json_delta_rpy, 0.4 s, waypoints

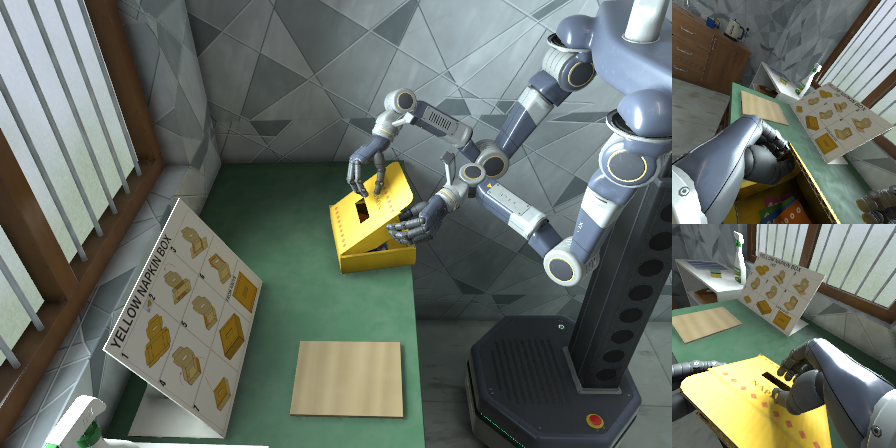R 579 -11 965, -9 42 -90, 90 42 10, 18, tips 15 30 124, 21 63 125, 4 64 125, -13 64 121, -28 65 109. L 526 88 928, 94 2 -34, 0 -100 -4, 1, tips 16 -38 124, 21 -54 125, 4 -53 125, -12 -55 121, -27 -50 109. Base. Camera 560 1091 1730, 8 -78 -62, -100 -6 -6

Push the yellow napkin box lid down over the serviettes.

{"right": {"position": {"x": 0.0, "y": 0.1, "z": -0.1}, "rotation": {"roll": -0.3, "pitch": -0.1, "yaw": -0.4}, "thumb": {"thumb_x": 0.0, "thumb_y": -0.2, "thumb_z": -0.5}, "index": {"index_x": -0.4, "index_y": 0.5, "index_z": -0.5}, "middle": {"middle_x": 0.0, "middle_y": -0.1, "middle_z": 0.0}, "ring": {"ring_x": 0.1, "ring_y": 0.7, "ring_z": 0.0}, "little": {"little_x": 0.1, "little_y": -0.7, "little_z": -0.1}}, "left": {"position": {"x": -9.0, "y": -0.4, "z": -0.2}, "rotation": {"roll": 0.0, "pitch": 0.1, "yaw": 0.0}, "grip": 0.18, "thumb": {"thumb_x": -0.8, "thumb_y": 9.2, "thumb_z": 0.1}, "index": {"index_x": -0.1, "index_y": -10.4, "index_z": -0.1}, "middle": {"middle_x": 0.0, "middle_y": -10.5, "middle_z": 0.0}, "ring": {"ring_x": 0.0, "ring_y": -9.7, "ring_z": 0.0}, "little": {"little_x": -0.9, "little_y": -11.6, "little_z": -0.1}}, "base": {"forward": 0.0, "left": 0.1, "turn_left": 0.0}}
